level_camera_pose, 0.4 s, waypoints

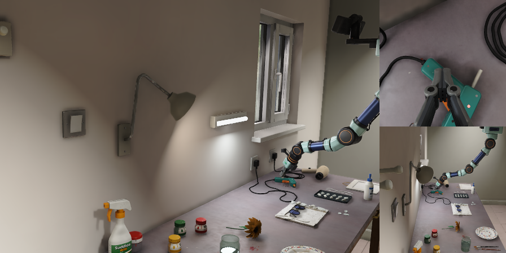R 592 621 2247, -26 82 51, 89 0 46, 0. Base. Camera 1423, 0 15 99, 100 -3 0
R648655812474582551589500546000 B500500500

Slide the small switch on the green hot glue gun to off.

R647658811474582551589500546000
